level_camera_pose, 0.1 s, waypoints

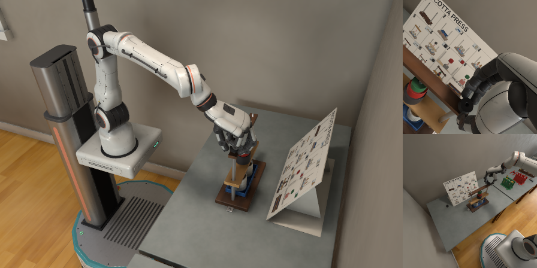R 76 768 886, 0 100 0, 98 0 -18, 30, tips 22 41 176, 34 94 178, 8 92 177, -14 60 81, -32 59 73. Base. Camera 1055, -3 62 78, 100 4 0
R519692471500600500598500482030t500500500i500500500m500500500r500500500l500500500 B500500500

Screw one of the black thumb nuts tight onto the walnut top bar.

R522690473500600500598500482031t500499500m500501500r500497510l501498507 B499499500
